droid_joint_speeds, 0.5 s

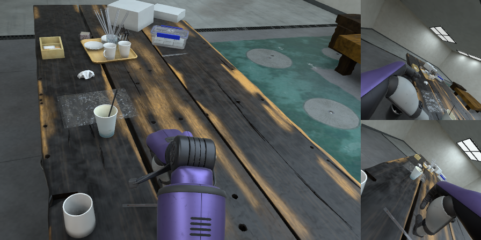R joints 75 47 -36 86 75 -75 -17, 945 -442 85, 18 3 -98, 74 65 16, 10, tips 29 56 196, 30 109 198, 11 76 129, -17 71 115, -37 68 104. L joints 71 43 -38 146 20 -100 133, 743 222 304, 72 -62 -31, -66 -75 -5, 168, tips 26 18 216, 37 -182 218, 7 -183 219, -22 -184 213, -49 -181 180. Torso joints 236. Camera 323 -693 803, 77 26 -59, 39 -91 11

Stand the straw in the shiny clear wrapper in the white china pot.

[-0.05, 0.09, 0.08, -0.25, 0.20, -0.21, 0.23, 0.94, 0.000, 0.000, 0.000, 0.000, 0.000, 0.000, 0.000, 0.000, 0.000, 0.000, 0.000, 0.000, 0.000, 0.000, 0.000, 0.00, 0.00, 0.00, 0.00, 0.00, 0.00, 0.00, 0.00, 0.000, 0.000, 0.000, 0.000, 0.000, 0.000, 0.000, 0.000, 0.000, 0.000, 0.000, 0.000, 0.000, 0.000, 0.000, -0.001]
